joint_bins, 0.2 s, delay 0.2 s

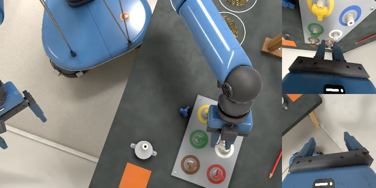R joints 9 0 132 0 -100 156, 490 -277 934, 52 -7 -85, 20 -96 21, 94. L joints -2 31 73 11 -73 -33, 731 152 868, 51 -21 -84, 53 84 12, 26. Torso joints 639. Camera 606 -24 1608, -10 6 -99, 43 90 1

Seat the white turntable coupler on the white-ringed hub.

128 128 128 128 128 128 255 130 127 122 135 141 131 65 128
